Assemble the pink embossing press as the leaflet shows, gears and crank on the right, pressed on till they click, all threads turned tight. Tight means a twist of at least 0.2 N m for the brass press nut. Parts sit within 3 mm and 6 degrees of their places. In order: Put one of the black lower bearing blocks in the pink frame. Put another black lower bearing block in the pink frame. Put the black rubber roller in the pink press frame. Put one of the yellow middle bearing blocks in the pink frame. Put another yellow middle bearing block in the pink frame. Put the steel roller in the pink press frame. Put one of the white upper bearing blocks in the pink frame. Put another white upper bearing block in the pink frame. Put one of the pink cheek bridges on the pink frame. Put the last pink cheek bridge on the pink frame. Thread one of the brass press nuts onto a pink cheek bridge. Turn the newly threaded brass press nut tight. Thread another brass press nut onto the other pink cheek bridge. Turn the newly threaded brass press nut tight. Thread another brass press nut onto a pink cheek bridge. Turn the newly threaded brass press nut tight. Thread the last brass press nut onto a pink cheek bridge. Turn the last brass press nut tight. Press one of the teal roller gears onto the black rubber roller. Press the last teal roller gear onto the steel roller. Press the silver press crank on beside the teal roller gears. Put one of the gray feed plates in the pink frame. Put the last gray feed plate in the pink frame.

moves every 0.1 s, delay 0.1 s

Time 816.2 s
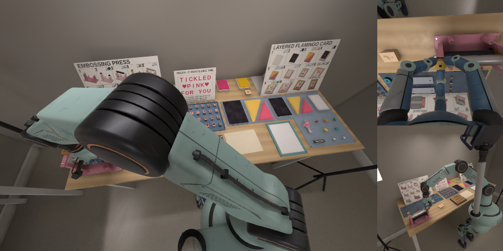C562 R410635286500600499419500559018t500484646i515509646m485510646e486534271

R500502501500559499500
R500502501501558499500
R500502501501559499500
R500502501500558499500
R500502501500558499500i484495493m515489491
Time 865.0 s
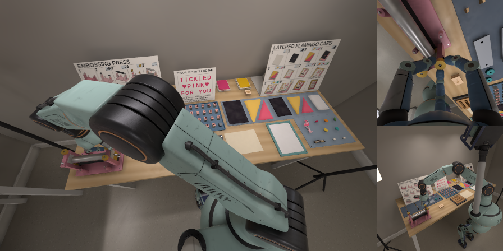C562 R408635299500600499580501560021t500483647i516509647m484510647e485539276

R499500500500513500500t500534475i457478458m541475459
R499499500500513500500i458478459m539474460
R499499500500508500500t500533476m537473461
R499499501500503500500m536471461
Ri457480459
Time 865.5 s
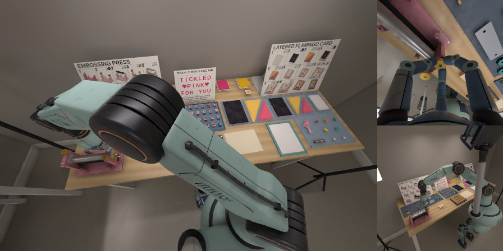C562 R409636299500600499591501542017t500484645i516506646m489512645e485540276

Rm535470461
R499499501500501500500
R499499501500504500500
R499499501500508500500i456480459m534469461
R499499501500510500500
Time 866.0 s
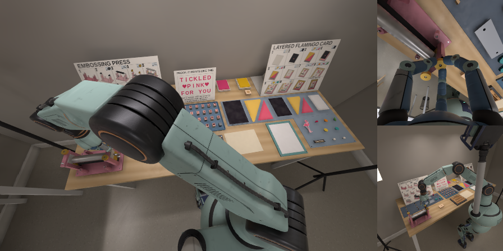C562 R409636299500600499593500536017t500484645i516506646m490512645e484540276

R499499501500510500500
R499499501500507500500t501533476i455482459m532467462
hold
Rt501533476i454484459m531466462
hold
R499499502500502500500t501533476i454485459m530465462
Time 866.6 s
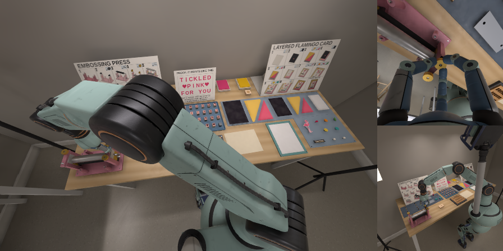C562 R409636299500600499596500527017t500484645i517505646m491513645e484540276

R499499502500505500500
R499499502500508500500t501533476m530464462
R499499502500510500500t501533476i453486459m530463461
R499499502501510500500t501533476
R499499502501507500500t502533476i453487459m529462461
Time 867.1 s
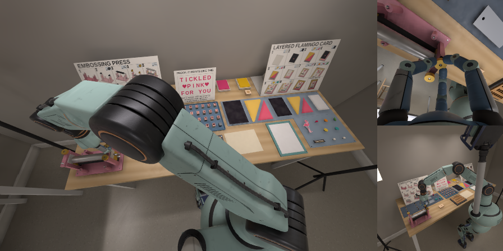C562 R409636299500600499598500517017t500484645i517505646m491513645e484540276

Rt502533476
Rt502533476
Rt502533476m529461461
Rt501526483i459487469m527467469
Rt500510495i485495493m511490493
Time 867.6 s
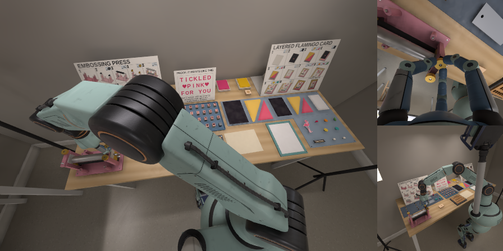C562 R409636299500600499599500514017t500484645i516505646m491513645e484540276

Rt500499500i501500500m499501500
Rt500497500i503502500m497501500
Rt500495500i504503500m496501500
Rt500489500i508507500m489502500
Rt500491501i506507500m488502500
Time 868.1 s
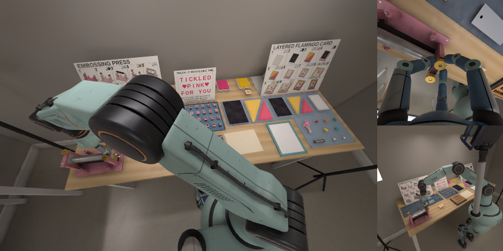C562 R408636299500600499599500513029t500477646i521508646m485516646e484540276

Rt500495501i503505500m488499500
Rm495498500
Ri500501500
hold
hold
R500491500
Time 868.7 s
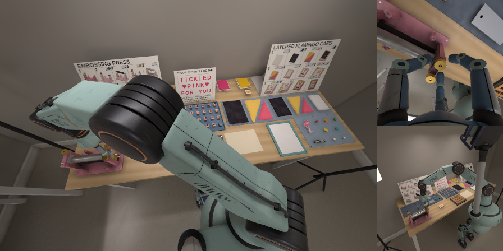C562 R408636299500600499599500513040t500472647i524513646m475515646e484540276

R500482500m500499501
R500478500
R500481500
R500488500
hold
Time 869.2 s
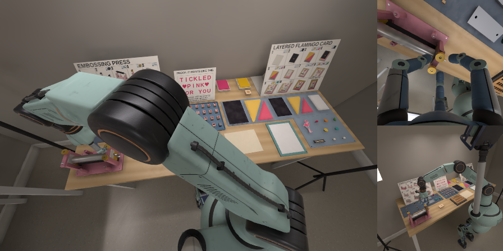C562 R408626299500600500599500513040t500472647i524513646m475514647e487536275

hold
hold
B500502500
B501506500
R499500500 B502511500
B504517500
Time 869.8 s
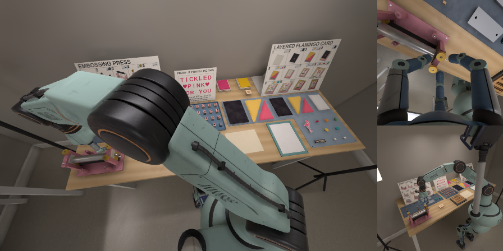C562 R408626299500600500599500513040t500472647i524513646m475514647e486536275

B505522500
B505526500
B506530500
B507533500
B507535500
